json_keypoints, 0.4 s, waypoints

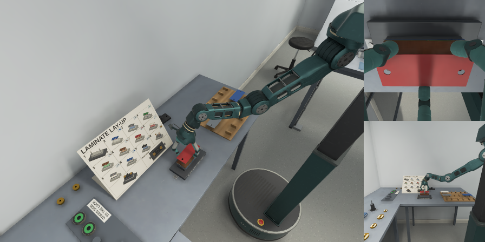R 363 530 88, -3 -1 -100, -31 -95 2, 77, tips 0 -46 152, 40 23 152, -42 24 153. Base. Camera -84 947 934, 52 -46 -72, -66 -75 -1
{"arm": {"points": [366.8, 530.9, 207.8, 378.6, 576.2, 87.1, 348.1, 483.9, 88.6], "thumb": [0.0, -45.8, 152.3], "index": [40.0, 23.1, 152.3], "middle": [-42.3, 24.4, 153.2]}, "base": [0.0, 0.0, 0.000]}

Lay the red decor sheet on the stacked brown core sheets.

{"arm": {"points": [367.0, 529.6, 185.6, 376.1, 569.1, 65.3, 350.1, 490.4, 66.0], "thumb": [0.0, -44.9, 152.1], "index": [38.0, 22.3, 152.8], "middle": [-38.9, 22.5, 152.9]}, "base": [-0.1, 0.0, 0.000]}
